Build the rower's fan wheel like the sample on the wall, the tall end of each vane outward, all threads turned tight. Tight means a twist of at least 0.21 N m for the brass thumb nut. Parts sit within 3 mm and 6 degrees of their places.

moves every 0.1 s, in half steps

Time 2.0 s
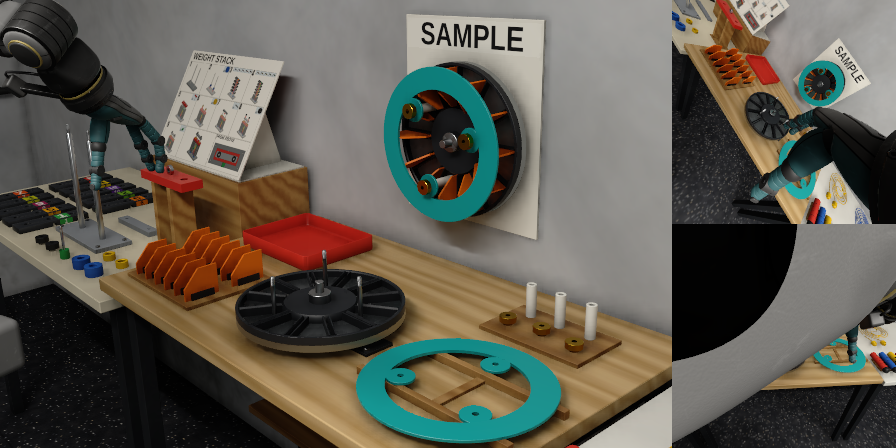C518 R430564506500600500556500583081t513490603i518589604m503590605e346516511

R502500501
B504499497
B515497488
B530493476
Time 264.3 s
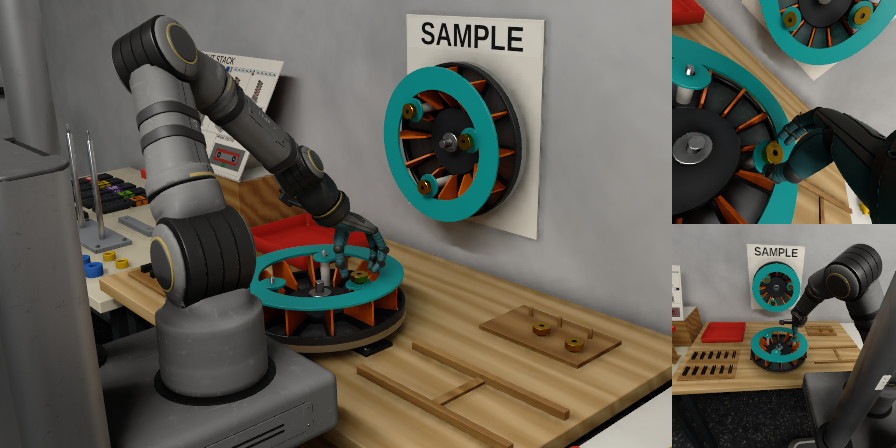C518 R505626571500600500589500546040t513513604i518566605m503565605e443529511

R504516498
hold
hold
hold
R500498500t500503500i500497500m500497500
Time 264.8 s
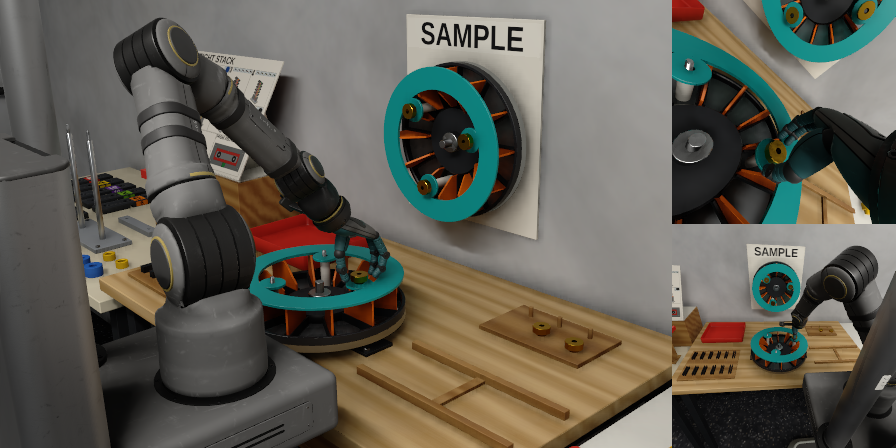C518 R505628571500600500589500546040t513513604i518565605m503565605e443530512

R498498499t500505500i500495500m500495500
Ri500495500m500495500
Rt500504500i500495500m500495500
Rt500504500i500495500m500495500
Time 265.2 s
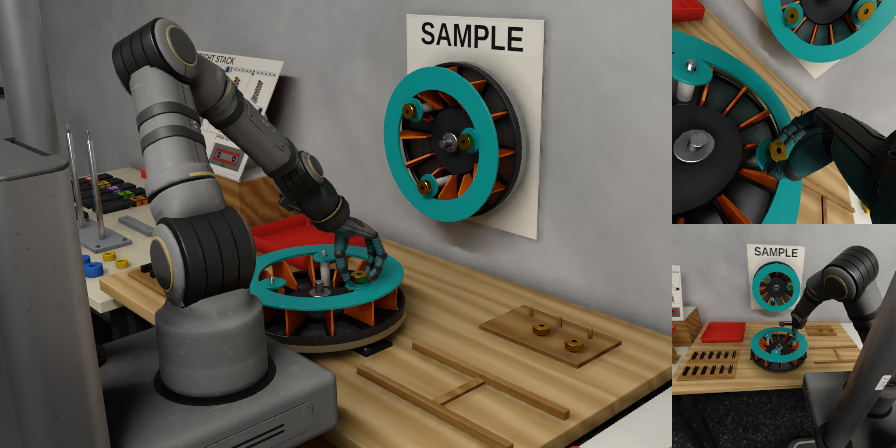C518 R505628571500600500589500546029t513518604i518560605m503559605e443530512

Rt500504500i500495500m500495500
Rt500504500i500499500m500499500
R501500498500504500500t500501500i500498500
R501500498500518500500t501512497i499491497m500496498
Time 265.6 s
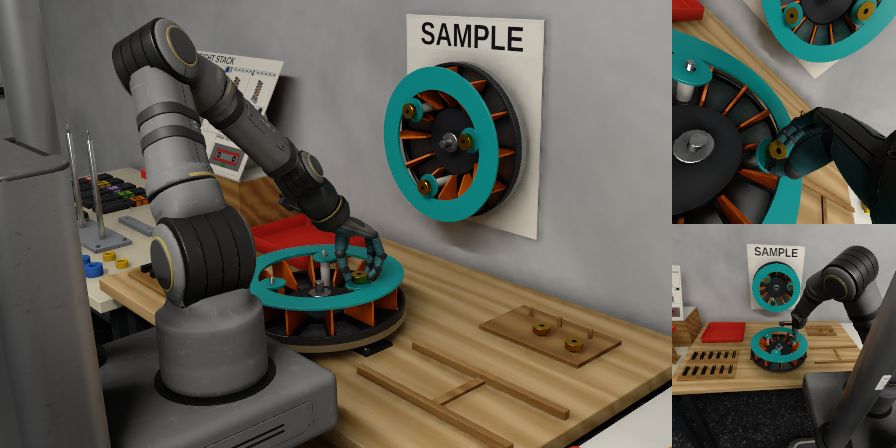C518 R505628571500600500589500545026t513520605i518559606m503558605e443530512

R501500498500534500500t502523492i499483494m500491496
R501500498500548500500t502526490i499481493m500490496
R501498498500554500500t503527489i499480493m501489496
R502498497500556500500t504524491i499482494m501491497
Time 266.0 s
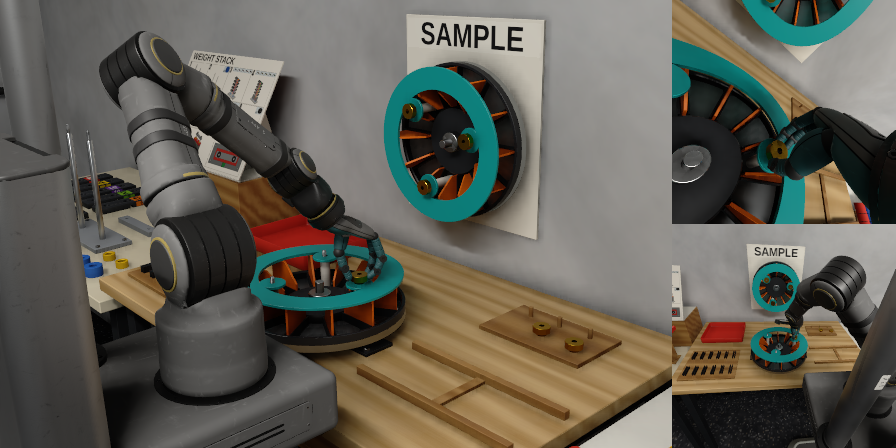C518 R505628571500600500598500521021t510523604i518557605m503557605e438534515

R502498497500556500500t506526490i499481493m501490497
R503498495500558500500t508528489i498480493m500489496
R502498494500554500500m500488496
R502500494500540500500t510527489
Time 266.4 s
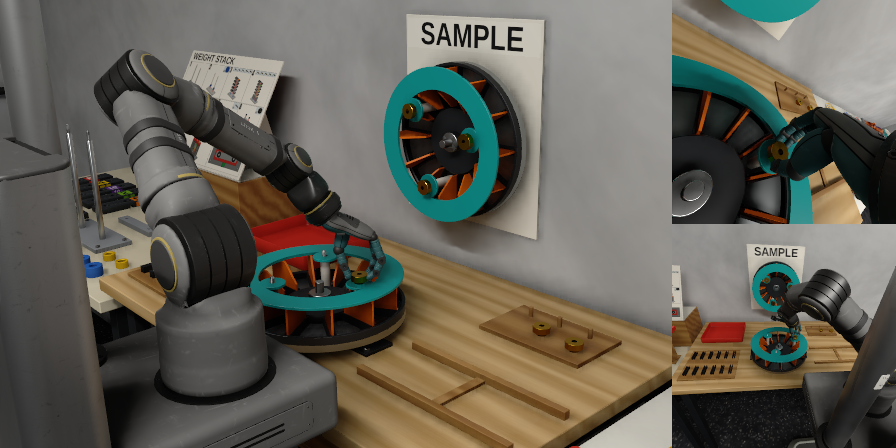C518 R505628572500600501600500492021t506523603i518555605m503558605e434540520

R501500491t512528489
hold
R500498493499504502500t514528488
hold
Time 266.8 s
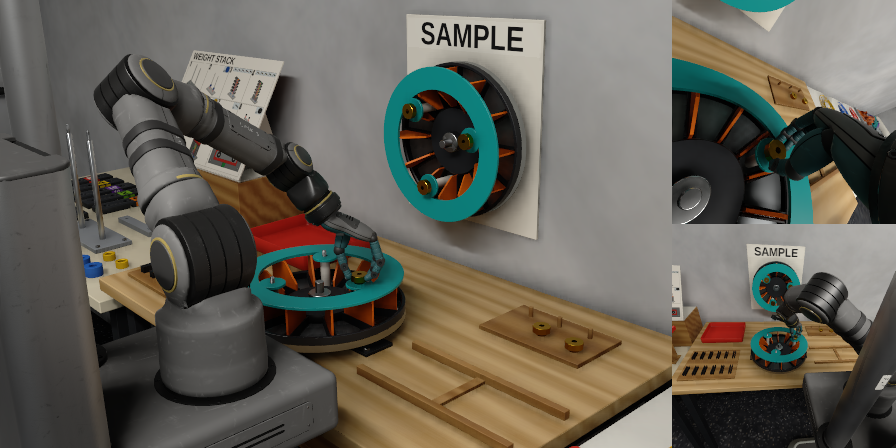C518 R505628571500600501599500485021t509523604i517557605m503555605e433542521

Ri500479492m500492497
hold
R502500501500508500500
R502500504500522500500i497478491m501493497
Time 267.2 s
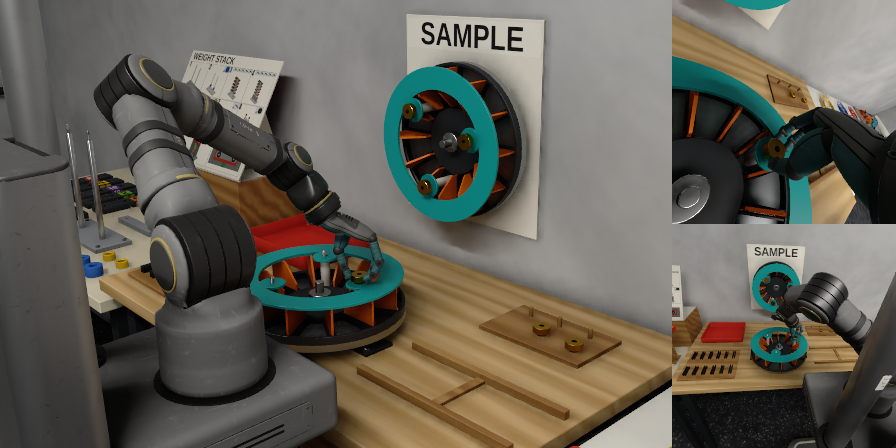C518 R505628570500600500599500483020t511523604i521557606m503554605e433542521

R502500504500534500500
R502500504500542500500
R503500502500536500500t512528488
R503500502500524500500
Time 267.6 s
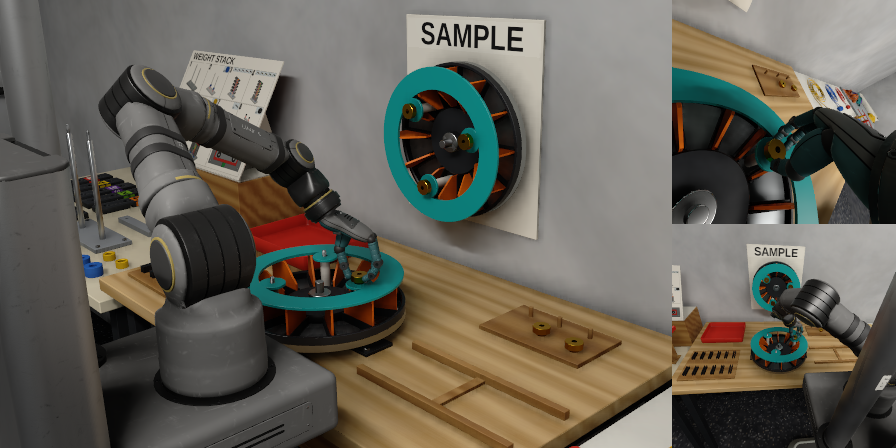C518 R505628570500600499593500464019t507524603i522556605m503555605e434546524

Rt516528488i495478491
hold
hold
R502498504t517528487i500479492
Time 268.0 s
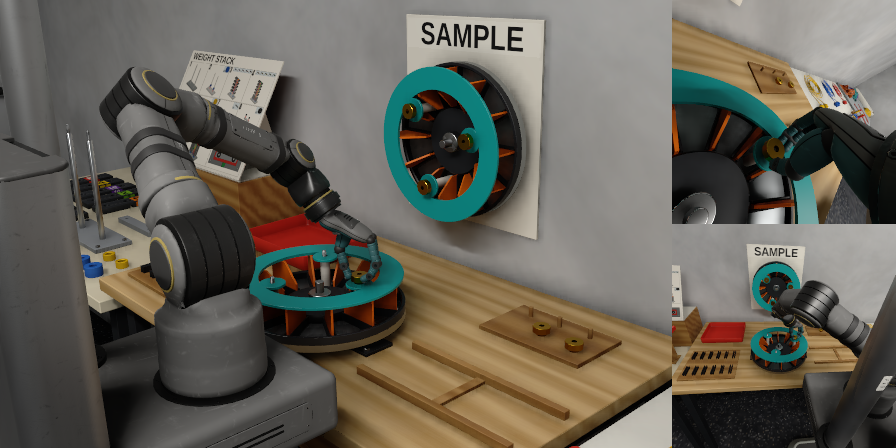C518 R505628570500600499592500462019t509523604i516557605m503552604e434546525

Rt512522492i501484495m500496499
Rt504508499i501494499m500499500
Rt499499500i499500500m500501500
Rt499499500i499501500m500502500
Rt501498500i499501500m500502500
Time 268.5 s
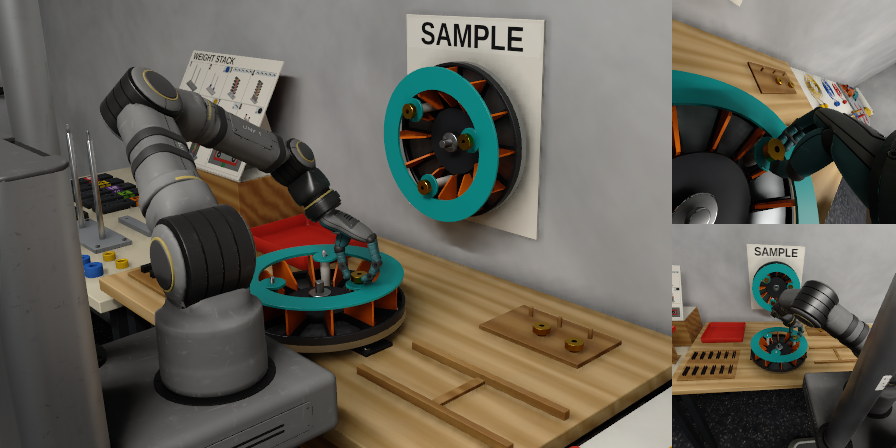C518 R505628570500600499592500461023t507521604i515560606m503555604e434546525

Rt501498500i500501500m500503500
Rt502494500i500505500m501505500
Rt504490500i501509499m501510500
Rt504493500i502507499m501510500
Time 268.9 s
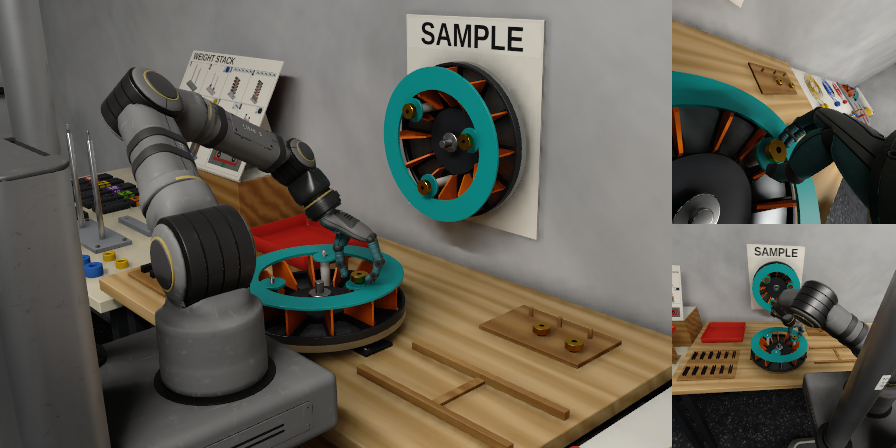C518 R505628571500600500592500461038t510514604i515566605m504563605e434546525

Ri502502500m500505501
hold
Ri501498500
R506498499502496501500t501500501m500499500
R506500499500482500500
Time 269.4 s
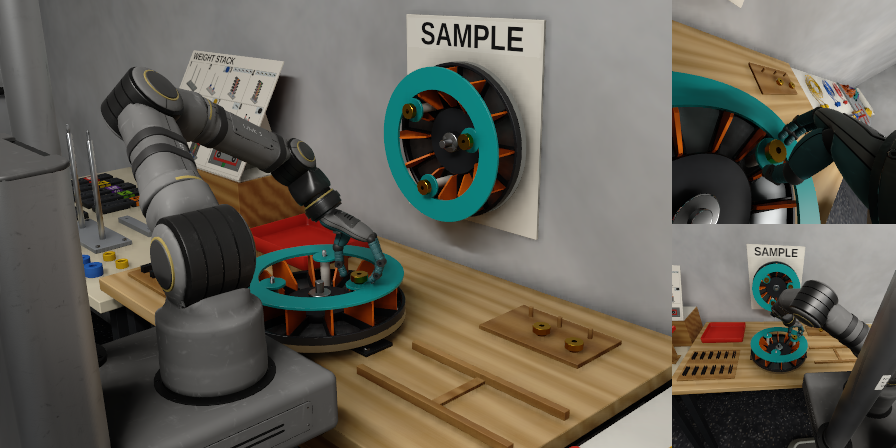C518 R505628571500600500593500462041t512512604i518566605m503566606e434546525

R506500499500462500500
R501500498500448500500
R500498500500440500500
R501498498500440500500
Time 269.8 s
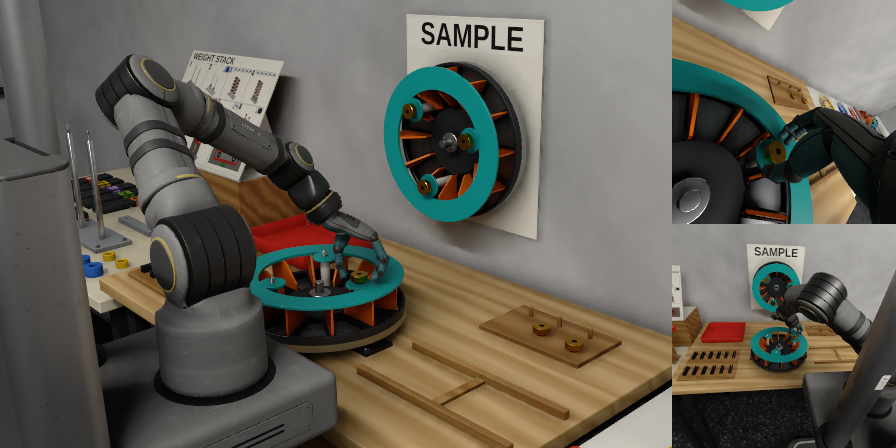C518 R506628571500600500599500489040t513513605i518565605m504566605e434542521

R501500498500440500500
R501500498500440500500
R501500498502440501500
R501498498502440501500
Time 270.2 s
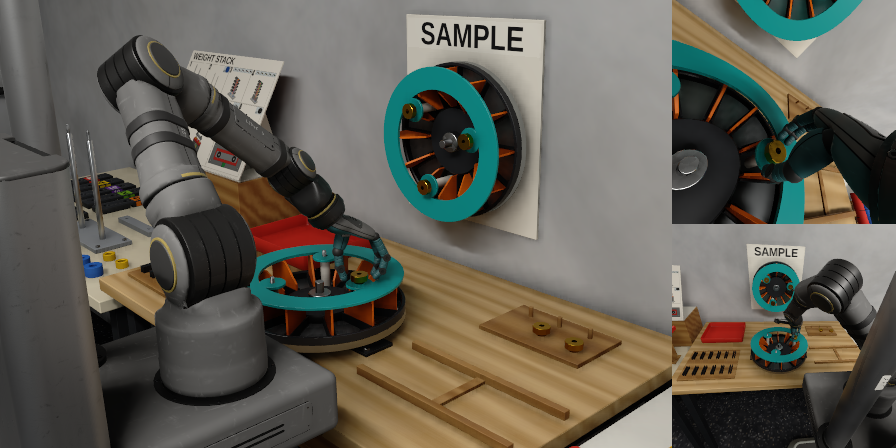C518 R505628571500600500598500519040t513513605i518565605m504566605e437535516

R501498498502442501500
R501498498500458500500
hold
hold
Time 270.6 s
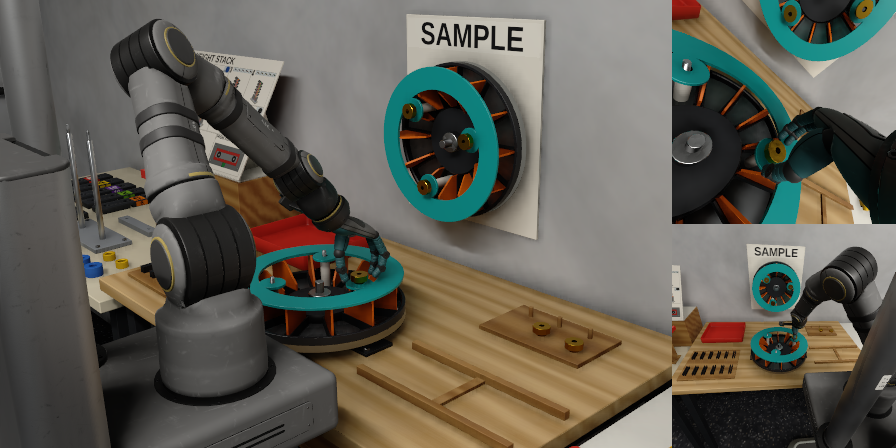C518 R505628571500600500590500545040t513513605i518565605m504566605e442530513

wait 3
R502500501t500503500i500498501m500497500
R501502503t500505500i500495501m500495500
Ri500495500m500495500
Rt500505500i500494500m500495500
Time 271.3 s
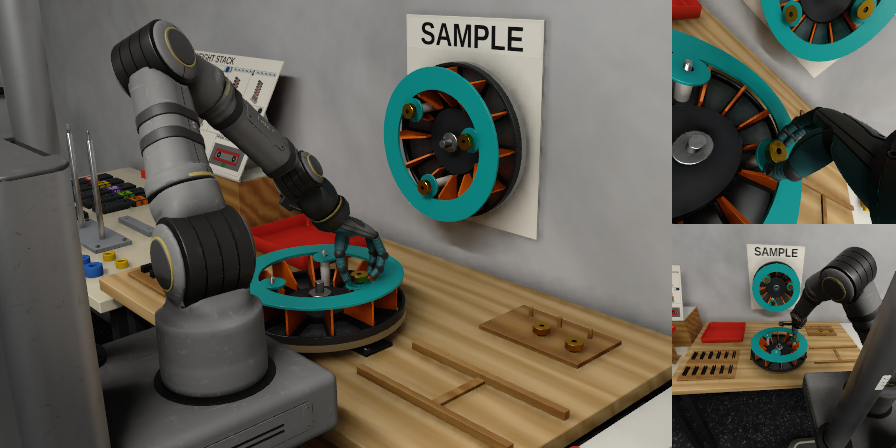C518 R505628571500600500590500544033t513516605i518562606m504561605e442530513

R500500500t500505500i500493500m500495500
Ri500494500m500495500
Rt500505500m500495500
R501500498500502500500t500506498i500494498m500498499
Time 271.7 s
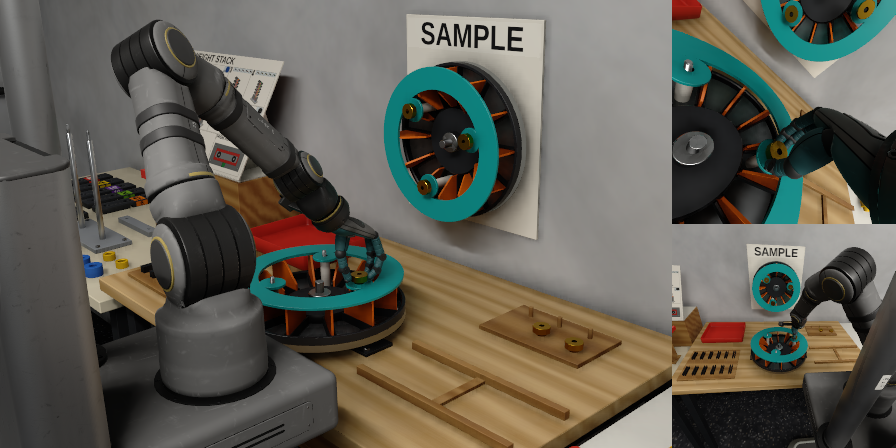C518 R505628571500600500590500544025t513520605i518557606m503557606e442530513

R501500498500518500500t501518494i500487495m500494497
R501500498500534500500t503529489i499480493m500490496
R501498498500548500500t503530488i499478492m500489496
R501498498500554500500t504530488
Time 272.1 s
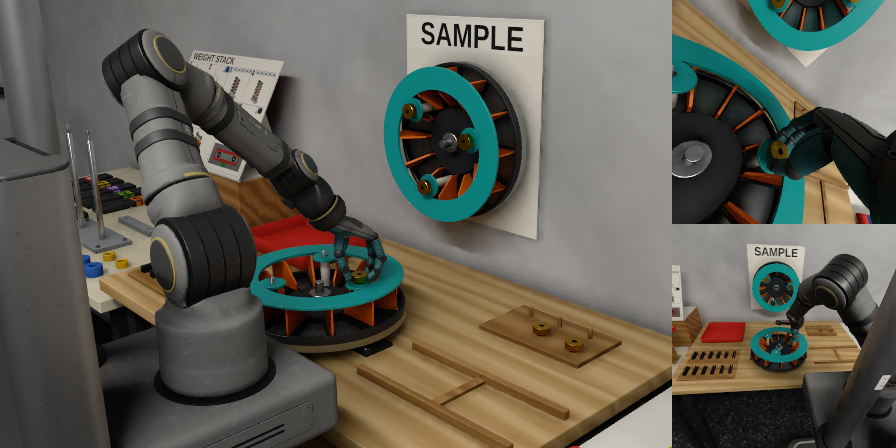C518 R505628571500600500596500528021t511522604i519555605m503557605e439533515

R502498497500556500500m501488496
R502498497500556500500
R502498497500556500500t508530488
R502498497500554500500
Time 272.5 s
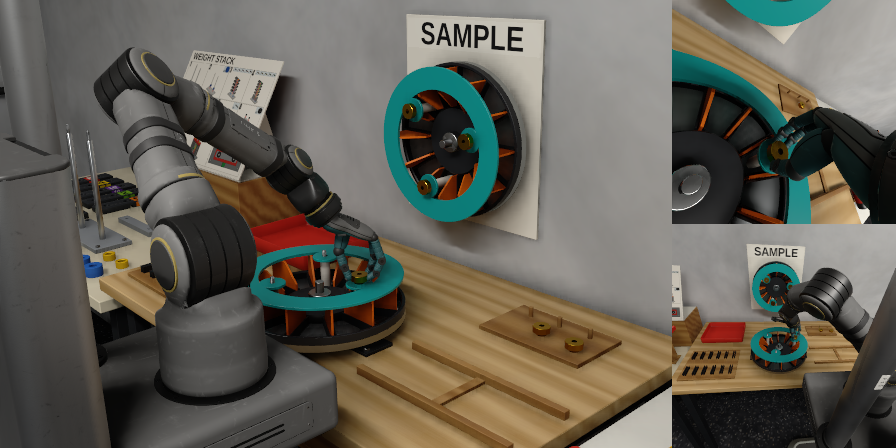C518 R505628571500600500600500497020t507523604i521553605m504557606e434539519

R501498496500538500500t512529488m500488495
R502498494500522500500
Rt515530488m500486494
hold
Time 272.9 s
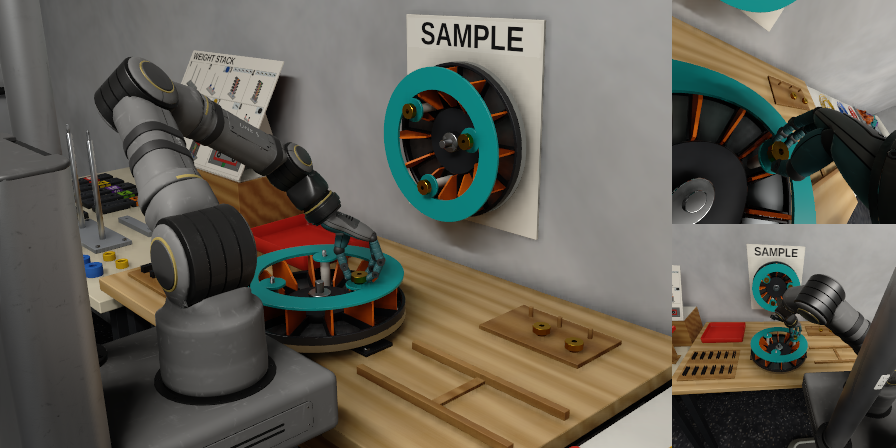C518 R505628572501600500599500484020t506523603i522553605m503558606e433543521

Rt516530487i495481492
hold
R500498493499510502500t518530487
R501498491499522502500
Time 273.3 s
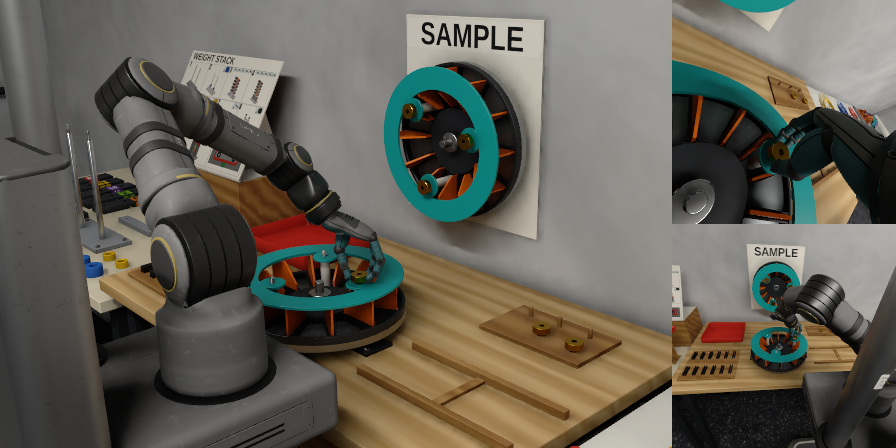C518 R505628572500600500599500484021t506523604i519554605m503558606e433543522

R499500490499536502500
R499500487499542502500t508528487
R495498485499538502500t492514494i499484493m501490496
R488496492500524500500t492501500
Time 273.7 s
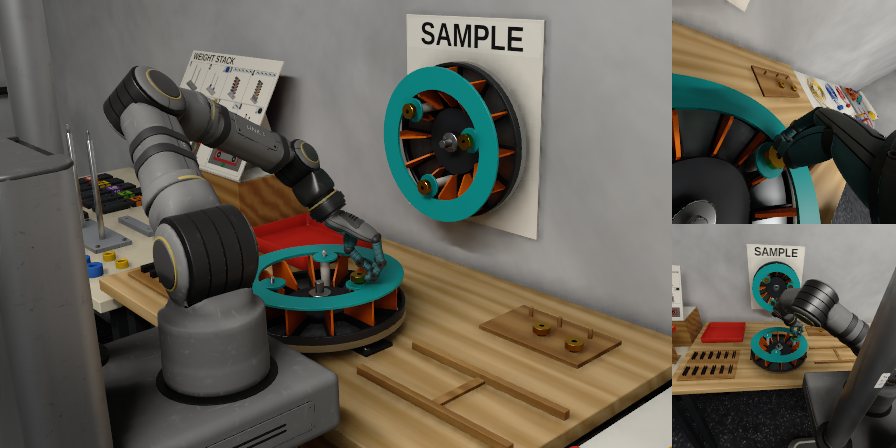C518 R507628571500600500593500462000t523547595i517551604m503552604e434546525

R488498497t493503500i500481492m501491497
Rt494504499i500479492m501490497
Ri500479491
Rt496505498i502478490m500490496
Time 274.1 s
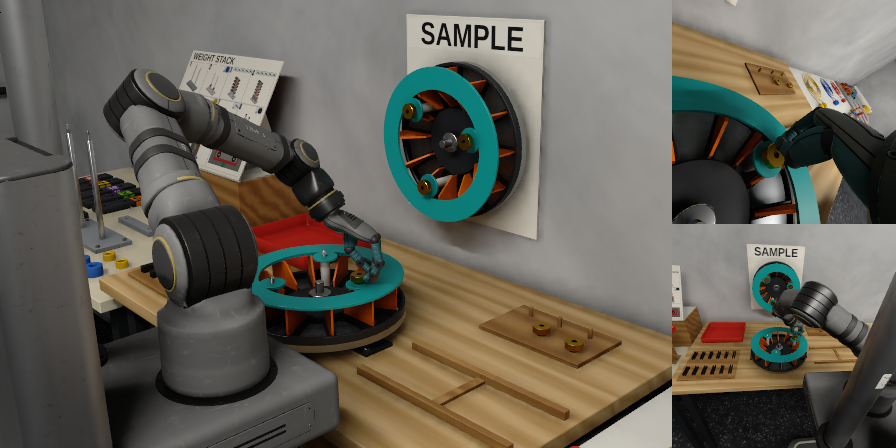C518 R507628570501600500591499459000t519548595i516551605m504549604e434547525

Rt497505498i502478491m500491497
Rt495496503i500486495m500497499
Rt493478508i499502499m500509501
Rt493466509i500513500m500517501
R492502504t493463509i500515500
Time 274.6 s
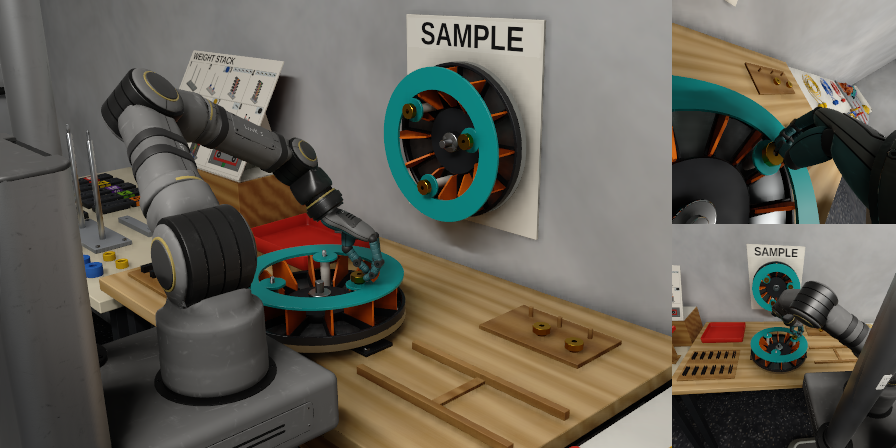C518 R506627570501600500591499459001t518543597i518557606m504557605e434547525

Rt493459507i500513499m500511500
Rt493459504i500505499m500504500
Rt493459502
Rt494460500i500499500
